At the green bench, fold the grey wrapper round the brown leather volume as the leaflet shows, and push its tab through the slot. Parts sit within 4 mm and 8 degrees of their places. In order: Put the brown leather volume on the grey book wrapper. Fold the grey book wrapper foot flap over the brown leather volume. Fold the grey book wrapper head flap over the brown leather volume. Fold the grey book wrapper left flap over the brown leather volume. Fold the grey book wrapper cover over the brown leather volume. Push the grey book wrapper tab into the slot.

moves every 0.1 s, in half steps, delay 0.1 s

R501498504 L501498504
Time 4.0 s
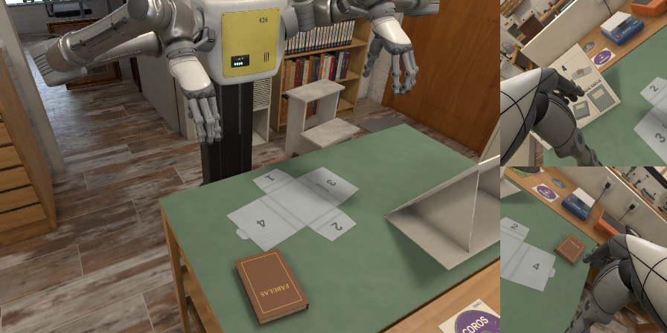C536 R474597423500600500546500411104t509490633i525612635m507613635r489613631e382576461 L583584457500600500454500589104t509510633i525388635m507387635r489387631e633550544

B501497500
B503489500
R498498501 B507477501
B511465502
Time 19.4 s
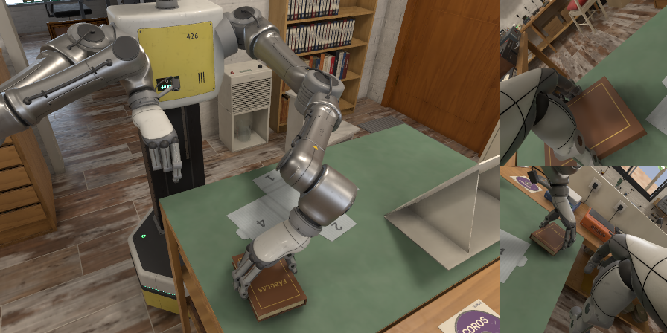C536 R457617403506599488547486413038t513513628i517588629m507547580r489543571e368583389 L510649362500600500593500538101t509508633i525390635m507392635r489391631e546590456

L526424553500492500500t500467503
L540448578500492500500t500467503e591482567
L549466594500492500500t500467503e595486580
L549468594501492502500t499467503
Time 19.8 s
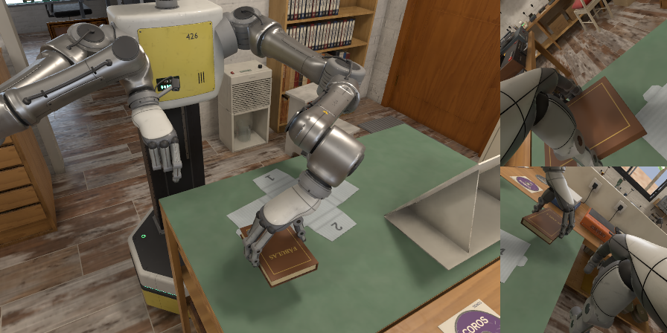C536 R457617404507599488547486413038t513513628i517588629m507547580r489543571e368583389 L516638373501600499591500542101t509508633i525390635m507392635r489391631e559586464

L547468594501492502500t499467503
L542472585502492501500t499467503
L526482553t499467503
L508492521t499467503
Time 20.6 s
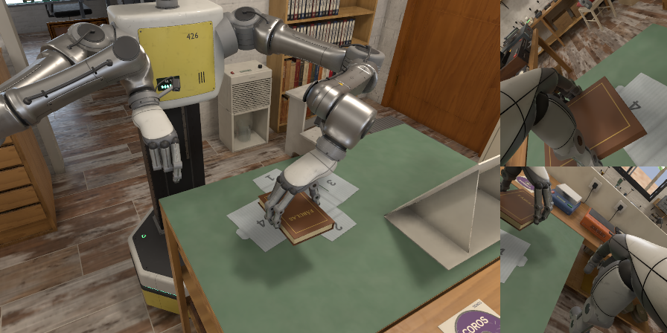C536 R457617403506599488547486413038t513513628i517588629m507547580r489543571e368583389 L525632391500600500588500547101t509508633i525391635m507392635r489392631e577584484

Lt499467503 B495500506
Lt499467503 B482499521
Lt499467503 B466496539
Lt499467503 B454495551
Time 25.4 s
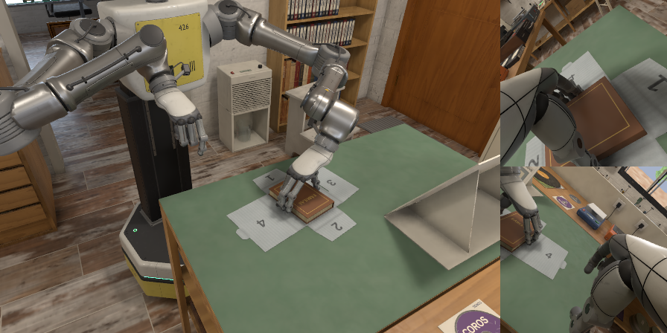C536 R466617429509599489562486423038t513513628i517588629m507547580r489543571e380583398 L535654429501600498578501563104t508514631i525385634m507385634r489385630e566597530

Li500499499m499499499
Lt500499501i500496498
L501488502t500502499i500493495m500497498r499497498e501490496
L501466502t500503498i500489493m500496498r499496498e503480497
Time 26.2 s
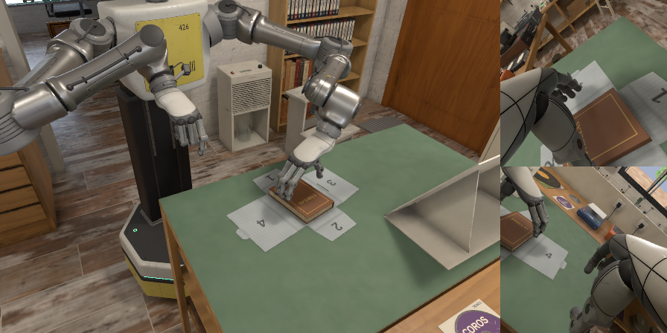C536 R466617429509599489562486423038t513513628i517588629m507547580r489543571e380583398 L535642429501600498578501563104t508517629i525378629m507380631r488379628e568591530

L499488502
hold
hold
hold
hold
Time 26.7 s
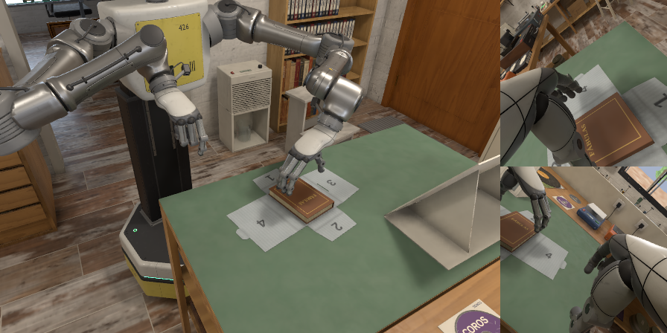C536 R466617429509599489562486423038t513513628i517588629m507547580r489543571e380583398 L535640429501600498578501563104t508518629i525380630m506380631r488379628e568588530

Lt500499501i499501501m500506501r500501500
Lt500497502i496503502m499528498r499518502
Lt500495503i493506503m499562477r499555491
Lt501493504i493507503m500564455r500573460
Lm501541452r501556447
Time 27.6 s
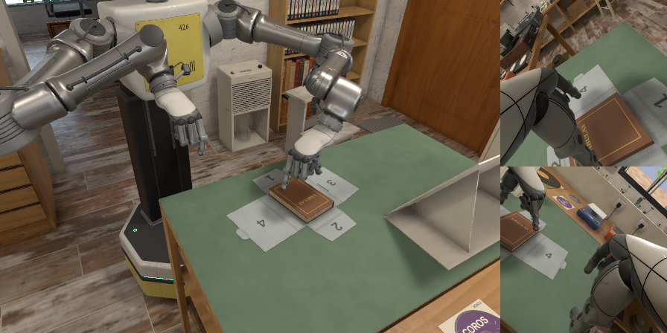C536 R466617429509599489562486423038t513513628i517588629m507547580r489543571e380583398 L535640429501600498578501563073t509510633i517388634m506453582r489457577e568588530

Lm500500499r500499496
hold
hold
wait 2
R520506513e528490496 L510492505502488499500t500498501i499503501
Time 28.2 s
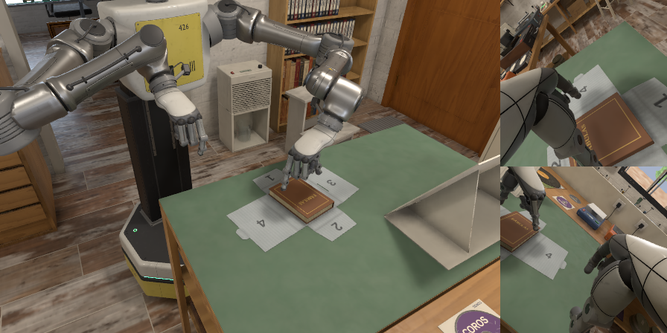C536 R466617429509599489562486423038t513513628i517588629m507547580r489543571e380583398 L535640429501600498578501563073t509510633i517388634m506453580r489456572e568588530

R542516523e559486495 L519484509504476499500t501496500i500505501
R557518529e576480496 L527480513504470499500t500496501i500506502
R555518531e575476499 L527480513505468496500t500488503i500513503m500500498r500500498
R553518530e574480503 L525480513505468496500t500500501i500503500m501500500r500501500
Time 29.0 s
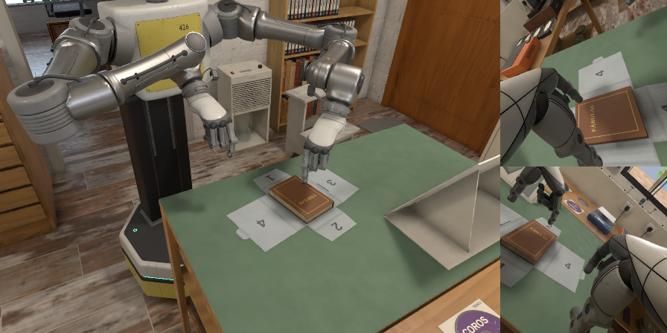C536 R484624437508599489562486423038t513513628i517588629m507547580r489543571e406577398 L543634433502600505550494586061t510502634i516397636m507453580r489457572e571582537

R552518528e563500517 L524480512505468496500t500489501i500515501m500500498r500500498
R552518528e562502519 L524480512505468496500t500499500i500501500m500499500r500500499
R552518528e560496520 L524480512505470496500t501496499i500502499m500500501r500500501
R552518528e559502524 L524480512506470498500i500500498m500500501r500500501
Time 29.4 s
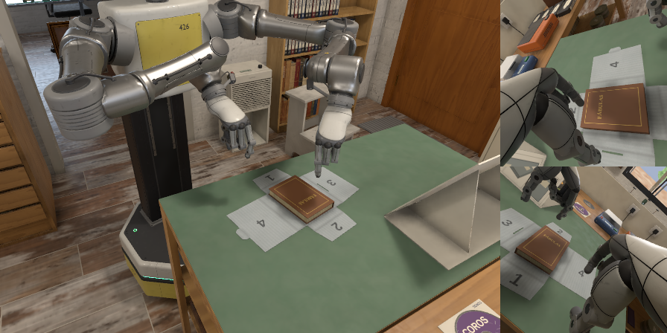C536 R495628443508599489562486423038t513513628i517588629m507547580r489543571e420576402 L549630435502600510529490595048t511494635i516407636m507453579r489457570e573578540

R548516527e553508524 L522480510506470498500t501498499i500503498
R530512518 L512488507503480497500t500495500i500506500
L503494503t501488500i501511499m500500497r500500497
Lt501498499i500499500m500501500r499500500
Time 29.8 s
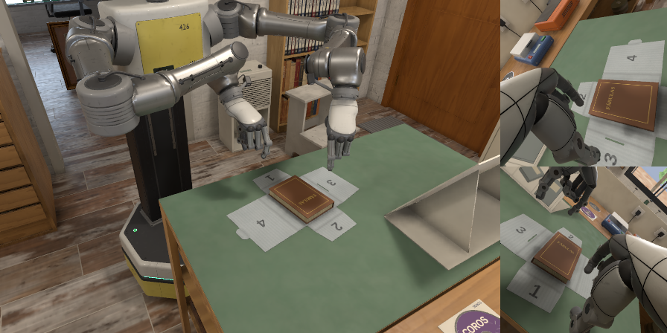C536 R505632448508599489562486423038t513513628i517588629m507547580r489543571e430577406 L554627437501599513511487599047t511493633i516408634m507453580r489457571e573575542

Lm500500501r500500501
hold
hold
R496496501 L496498501
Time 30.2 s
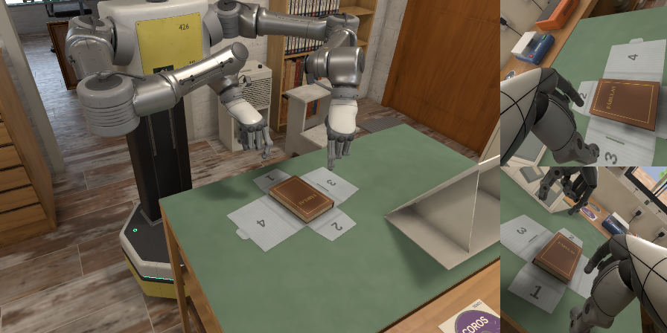C536 R505632448508599489562486423038t513513628i517588629m507547580r489543571e430577406 L554627437502599514510486599045t512491632i516407634m507453581r489457572e573575542

hold
hold
hold
R499516502492510494500e522496512 L491524497502512499500t501499498i500502498
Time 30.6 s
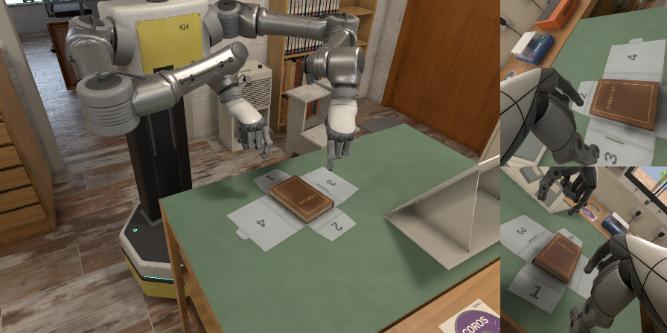C536 R505632448508599489562486423038t513513628i517588629m507547580r489543571e430577406 L553627437502599513510486599045t512491632i516407634m507453581r489457572e573575542

R499532502483520491500e547492524 L484550494506522498500t501495495i500505495
R501542504478524488500e562492534 L481564493508526498500t502492492i500508492
R501540504478524488500e566492539 L483560493506528498500t502490492i500509492
R500540506478524488500e568502544 L481562493506528498500t501493498i500503500m500500499r500500499
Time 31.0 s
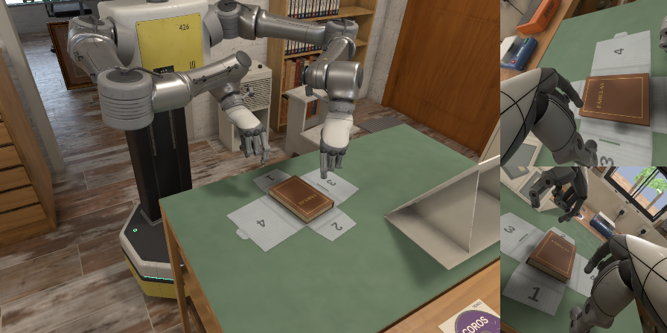C536 R505638448513596477550473418038t513513628i517588629m507547580r489543571e438576410 L551637436505598517524482595035t514485626i517414628m507453581r489457572e572579538

R500540506478524490500e569502550 L481560493506526498500t501487499i502513498m500500497r500500497
R500542506478524490500e577490561 L485548492504516499500t500502500i500501498m500500499r500500499
R499542504478522490500e581474570 L491536497t500503497m500500501r500500501
R501536502485514492500e563472558 L496524499t500504498i499496499
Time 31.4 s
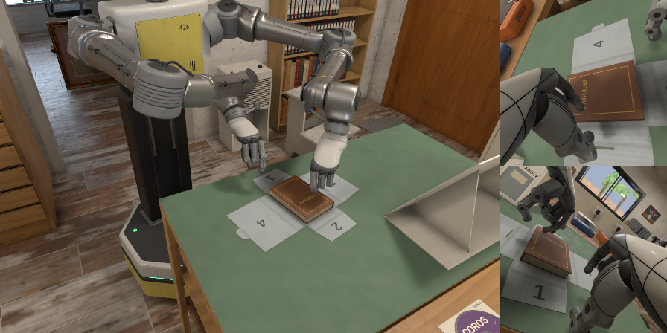C536 R506647448515591460533457416038t513513628i517588629m507547580r489543571e452575420 L548648434508598519538479590024t515478624i517422624m507453579r489457570e570585533

R502532499e539480539 L497516503t499500501i500503499m500500501r500500501
R504520493e520486519 L496508501t500489501i502514496m500500497r500500498
R507506488e509482510 Lt501481498i504521493r500500497
R509500487e504480505 Lt500501498i499495501m500500501r500500501
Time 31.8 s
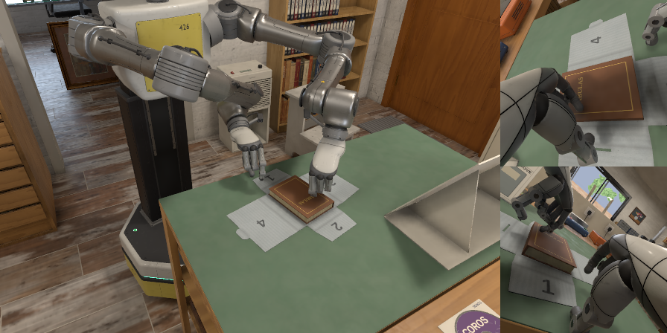C536 R507653447516588455529452417037t513514628i517588629m507547580r489543571e462570429 L548652434508598519538479590019t515475624i518428621m507453579r489457570e569587533

R507498489t500499500e504478505 Lm500500502r500500502
R503490495e504476507 Lt498511500r500500502
R501482496e504470507
R501474496e506460513 Li499494502
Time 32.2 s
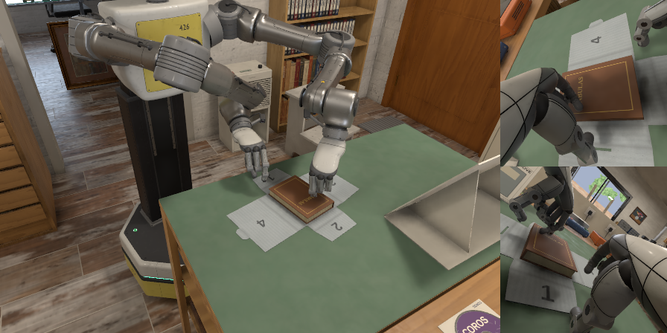C536 R508652445516588456529453417038t513513628i517588629m507547580r489543571e463565431 L548651434508598519538479590024t515478622i517423622m507453580r489457571e569587533

R504466493e504446513 L498500499i499494502
R507466489e506444519 Li499494502
R510464484e504440520 Li499493502
R513470480e501446518
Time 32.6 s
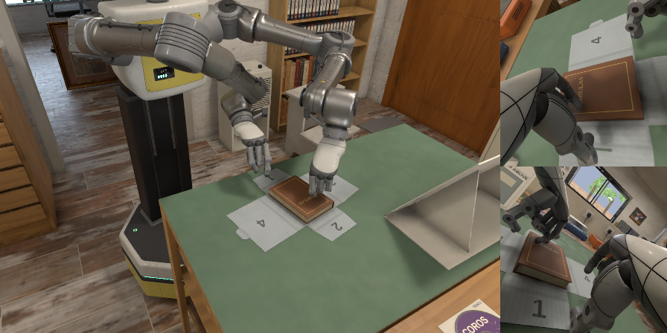C536 R510645443516588455529453417038t513513628i517588629m507547580r489543571e464555434 L548651434508598519538479590025t515479622i517422623m507453580r489457571e569587533

R511478482e496464507 Li499493502
R493496504503498497500
R469516530508496491500
R463544536513494488500 Li499492502
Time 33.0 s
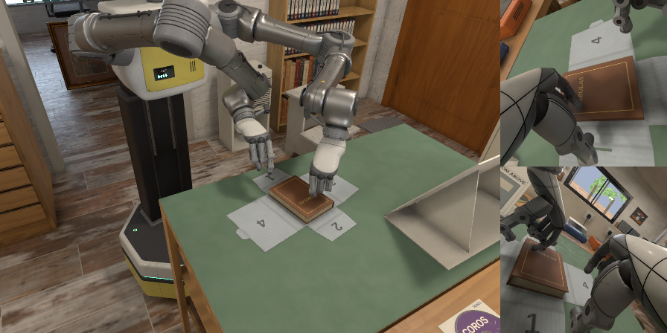C536 R511643442517589457529454416038t513513628i517588629m507547580r489543571e464548436 L548651434508598519538480590025t515479622i517421623m507453580r489457571e569587533

R471560528513492488500
R484546515510494491500
Li498493502
hold
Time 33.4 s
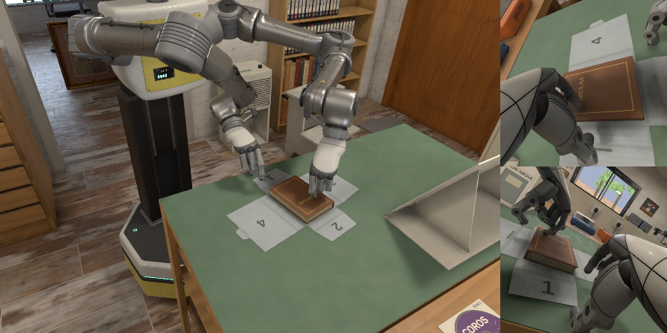C536 R506652448526590465529458414038t513513628i517588629m507547580r489543571e465556435 L548651434508598519538480590026t515479622i517420623m507453580r489457571e569587533

hold
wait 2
R499498496
Li498493503
hold
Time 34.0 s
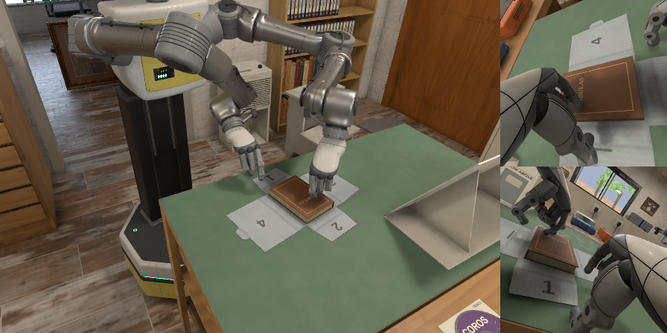C536 R506652448526590465529458414038t513513628i517588629m507547580r489543571e464556434 L548651434508598519538480590026t515479622i517420623m507453580r489457571e569587533

hold
R500502500490506509500
R502506499480512518500
R507506496484510515500
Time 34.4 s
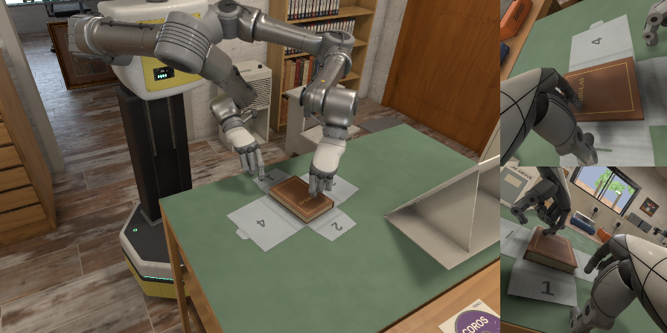C536 R506652447523590462529457415038t513513628i517588629m507547580r489543571e465556436 L548651434508598519538480590026t515479622i517420624m507453580r489457571e569587533

R508502491
Li499493501
R500502494
hold
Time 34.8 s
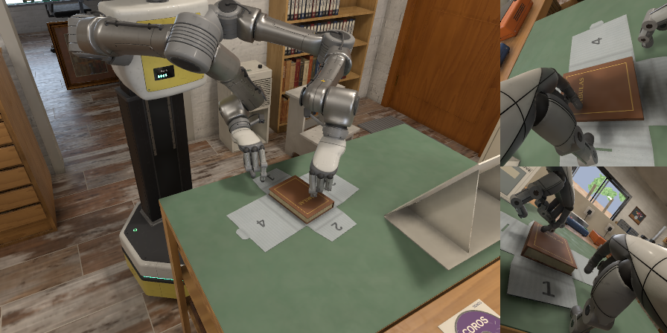C536 R507653446515588455529453417037t513514627i517588629m507547580r489543571e468557439 L548651434508598518538480590026t515479622i517420624m507453580r489457571e569587533

Rt500498501
R499502498
R502502493
R505502490t500497501
R504494493
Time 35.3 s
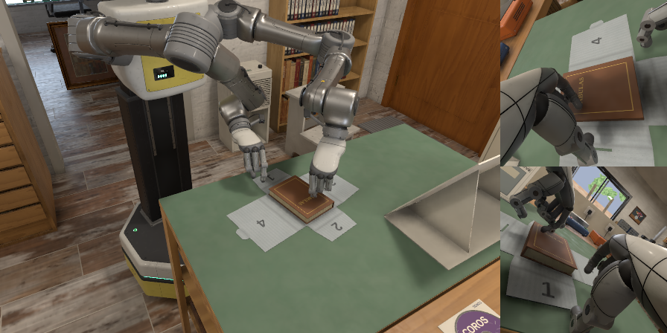C536 R508653445515588455529453417037t513514628i517588629m507547580r489543571e468557439 L548651434508598519538480590026t515479622i517419623m507453580r489457571e569587533

R501486496
R503476495
R504466493
R507464488t500502500
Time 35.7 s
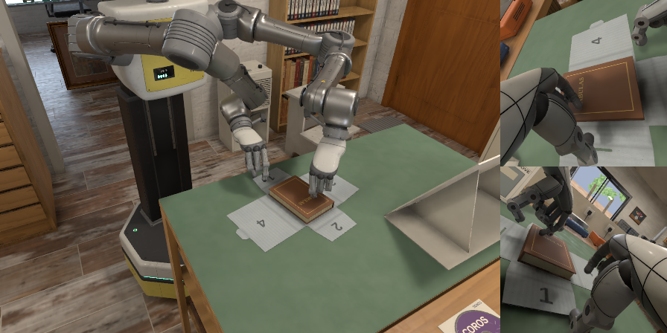C536 R509650444515588455529453417041t513510628i517588629m507547580r489543571e467555438 L548651434508598519538480590026t515479622i517420623m507453580r489457571e569587533

R511468482
R515472479t501505500
R515478479t501505499
R494496502505498494500 Li499495502
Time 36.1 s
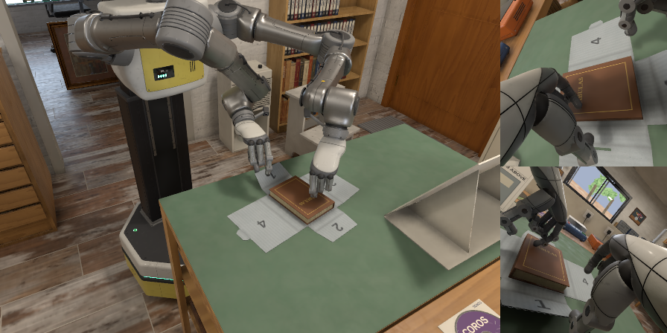C536 R511644441515588456529453417041t512510629i517588629m507547580r489543571e465549437 L548651434508598518538480590027t515479622i516418623m507453580r489457571e569587533

R471518529508496491500t501503499 Li499496502
R465544536511492486500 Li499496502
R471560528512492486500t500500499 Li499496502
R484546515510494491500t500499500
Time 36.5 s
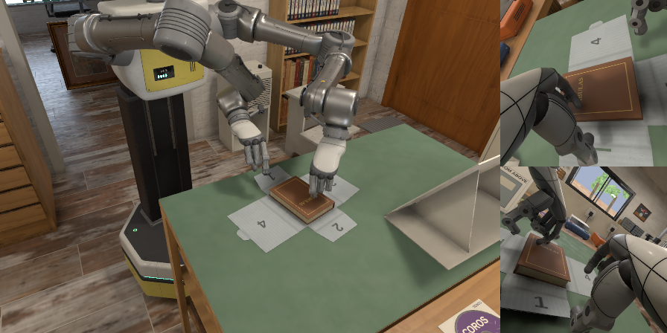C536 R508647445521589460529455415037t513515628i517588629m507547580r489543571e464551436 L548651434508598518538480590027t515479622i516418624m507453580r489457571e569587533

Li499497502
L497506503
R498498501
R499500496 Li499497501
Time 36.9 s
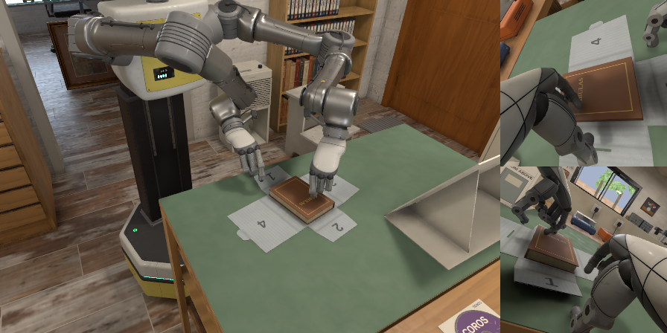C536 R506653447526590465530458414038t513514628i517588629m507547580r489543571e465556435 L548651434508598518538480590027t515479622i516419624m507453580r489457571e569587533

R506502484501498498500
R513502473505496494500
R513500475507496494500
R509494483507496494500t500499500 Li499498501
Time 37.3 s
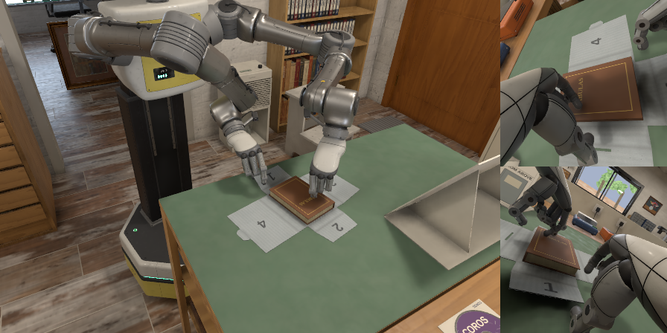C536 R508653444528590467530459414038t513514628i517588629m507547580r489543571e463555433 L548651434508598518538480590027t515479622i516419624m507453580r489457571e569587533

R509486483506496492500
R511478480508494491500
R513466475511492488500
R518460470514492485500t500501500
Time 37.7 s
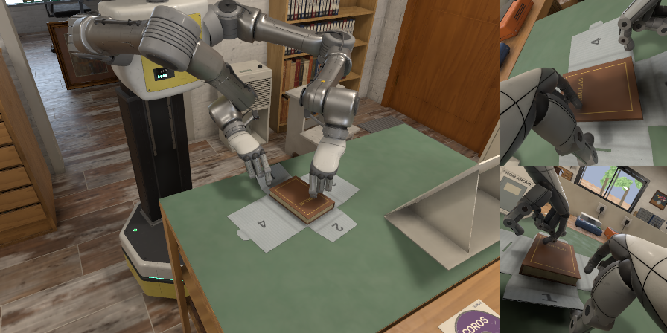C536 R511650440534590473531462413039t513512628i517588629m507547580r489543571e459552429 L548651434508598518538480590027t515479622i516419624m507453580r489457571e569587533

R526458461518490482500
R531462451519488480500 Li500499501
R535474444520486477500
R537490443519488480500t500502500
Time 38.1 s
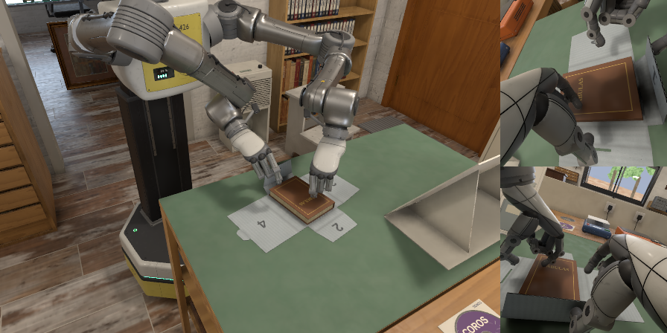C536 R518643432546588487533469411039t513512628i517588629m507547580r489543571e447545420 L548651434508598518538480590027t515479622i516419623m507453580r489457571e569587533

R535506450512492486500
R530514460
R522522470
R516526478
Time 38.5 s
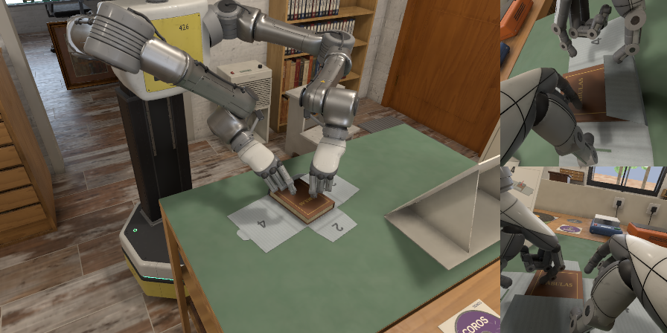C536 R525644423554584496536473411038t513513628i517588629m507547580r489543571e439548414 L548651434508598518538480590026t515479622i517419623m507453580r489457571e569587533

R507524488 Li500499501
R500514492 L500502500
R497506497 L513484480502498499500
L527466458502494499500
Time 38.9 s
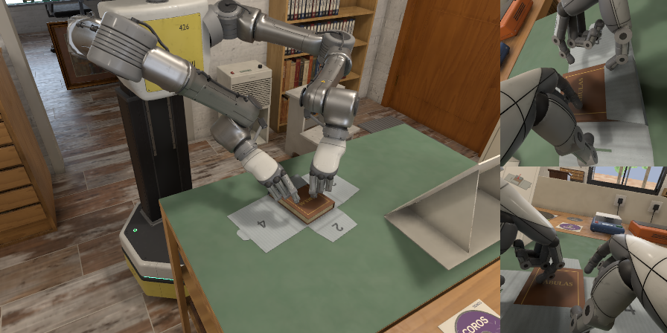C536 R527648421554584496535473411037t513515628i517588629m507547580r489543571e440552413 L548651434508598519538480590026t515479622i517419624m507453580r489457571e569587533

L535468444500484500500i500501500
Rt500499501 L537486441499474498500
Rt500498501 L535498442499470498500i500501499
L535500442499468498500
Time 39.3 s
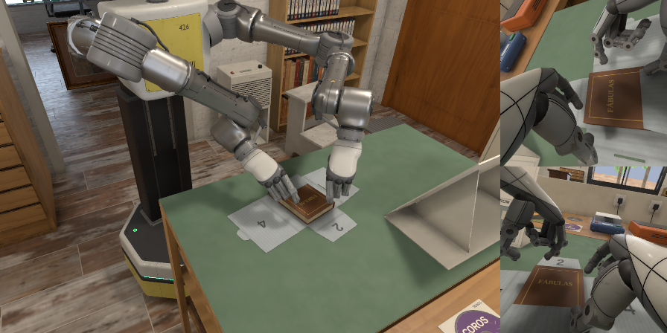C536 R527648421554584496535473410037t513515628i517588629m507547580r489543571e440552413 L556646422505598520526479594026t515479622i517419624m507453580r489457571e566585524

L537502443499466498500
Rt500498500 L537508443499468498500
L536526445498478499500
Rt500497500 L532544453498488499500
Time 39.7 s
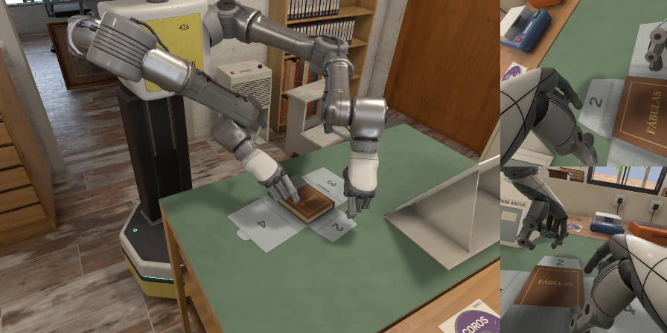C536 R527648420554584496535473410037t513515628i517588629m507547580r489543571e440552413 L564648410500598521505479598026t515479622i517419623m507453580r489457571e559586513

L519550473
L505540494499498496500e480518483
L493522511
L488506514
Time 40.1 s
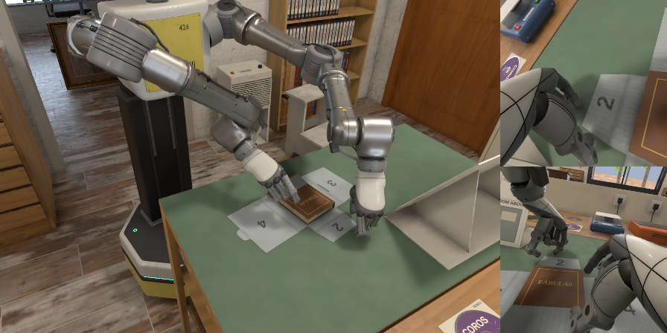C536 R527648420554584496535473410038t513514627i517588629m507547580r489543571e440552413 L567657406500598521501479598026t515479622i517420623m507453580r489457571e553590506

L491502511
Rt499497501
L497502503i500500501
Rt499496501
hold
Rt499496501 L493502506
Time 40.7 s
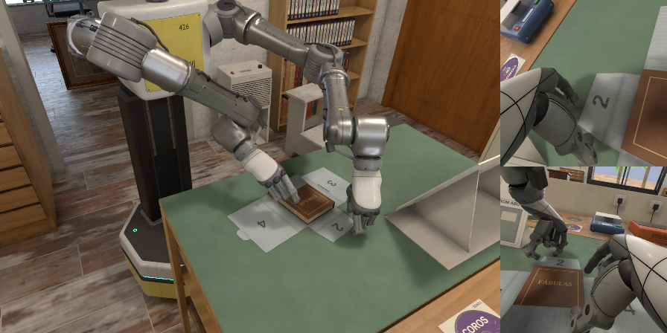C536 R527648420554584496535473410037t513514628i517588629m507547580r489543571e440552413 L566657407500598520501480598026t515479622i517420623m507453580r489457571e555590508

L491502511
L491494511i500499501
Rt499496501 L492486509
L492474507
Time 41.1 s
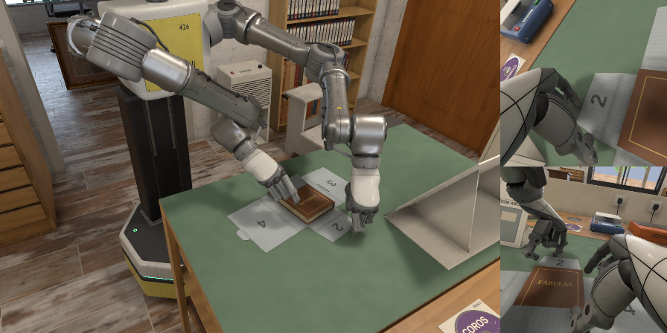C536 R527648420554584496535473410038t513514628i517588629m507547580r489543571e440552413 L565656408501598520501480598028t515479622i516417624m507453580r489457571e556590509

L488464510i501504499
Rt499495501 L484462515
L479466521i501506499
L476472526i501507498
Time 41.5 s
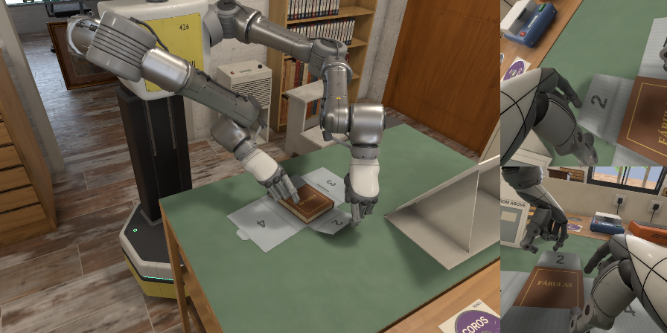C536 R527647420554584496535473410039t513513628i517588629m507547580r489543571e439551413 L564649410501598520501480598028t515479622i516415625m507453580r489457571e558587512

L478482525501504502500i501508498
Rt500497501 L506502498496516507500i501507498
L535524469491530511500i501506499
Rt500497500 L544550458488536514500i500502500
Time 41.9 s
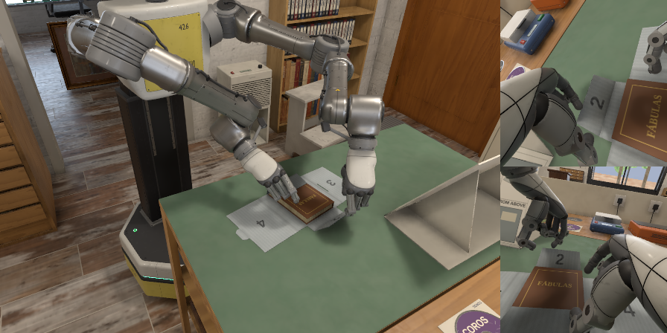C536 R527647420554584496535473410039t513513628i517588629m507547580r489543571e439551413 L563647411499598518508482598025t515479622i517422622m507453580r489457571e561586515

L534562467487534512500i500497501
L517548487492522507500i499496501
hold
Rt500498501 L499498502
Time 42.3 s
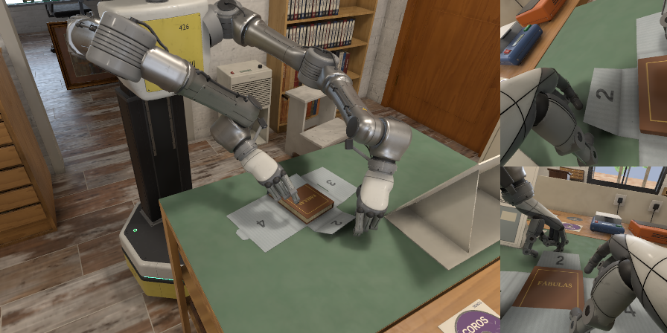C536 R527647420554584496535473410039t513512628i517588629m507547580r489543571e439551413 L569658405495599512528490595026t515479622i517421623m507453580r489457571e551592504

Rt500499501
hold
L495498504
L486498517
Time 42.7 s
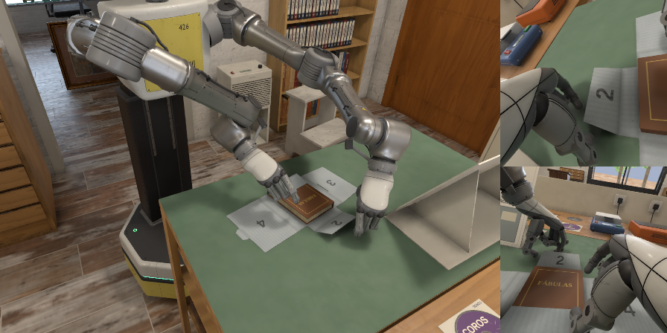C536 R527647420554584496535473410039t513513628i517588629m507547580r489543571e439551413 L569657405495599511528490595026t515479622i517420623m507453580r489457571e551592504

L476498530e533502542
L475488535
L477476528499500502500
L478464525
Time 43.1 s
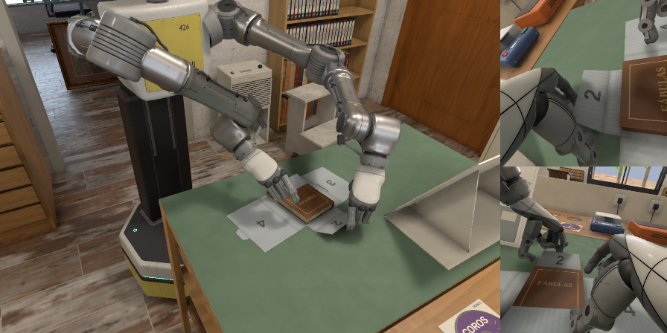C536 R527647420554584496535473410039t513513628i517588629m507547580r489543571e439551413 L565656410496599511528490596026t515479622i517420623m507453580r489457571e557592512

L474456531
L468454539
Rt500499501 L462458547
L457472552
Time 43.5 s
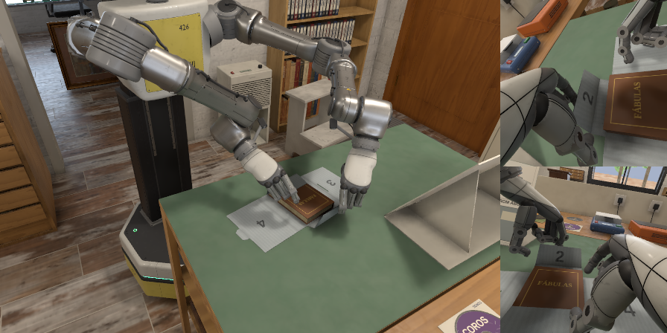C536 R527647420554584496535473410039t513513628i517588629m507547580r489543571e439551413 L560648417496599510528491596027t515479622i517419623m507453580r489457571e563589521

L457488552i500501500
Rt500499500 L460506547e516500539
L466516539
L474522531
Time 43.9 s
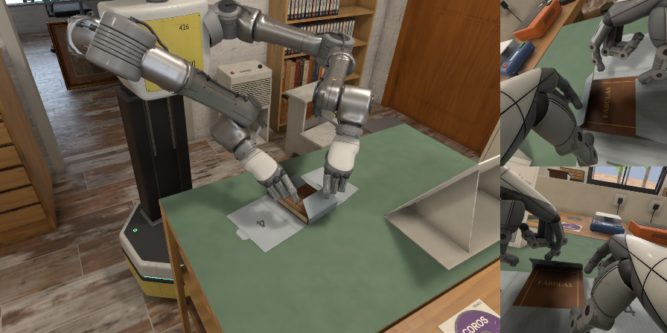C536 R527647420554584496536473410038t513513628i517588629m507547580r489543571e439551413 L551646426495599510528491596026t515479622i517419623m507453580r489457571e569588532

R500504500500498500500 L480528523
R504506499508488506500 L489524514i500501500
R506508498516478512500 L493518506
R508510498521472515500
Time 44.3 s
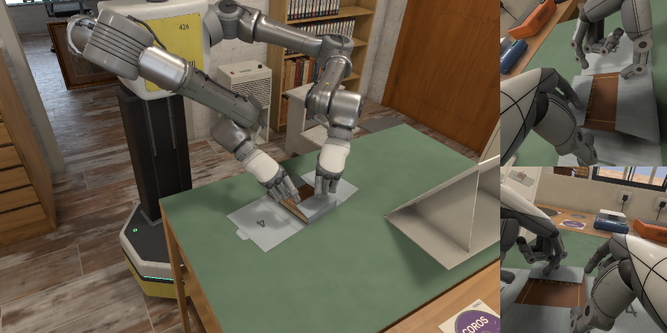C536 R527648421551586502541478412038t513513627i517588629m507547580r489543571e438551413 L548651430495599511528491596026t515479622i517420623m507453580r489457571e570590536

R506512498523472514500t500498501 L498504501
R506512500523470514500
R506510500520472513500 L502500506
R504506501513482509500t499496502 L517484522498494499500i500499501
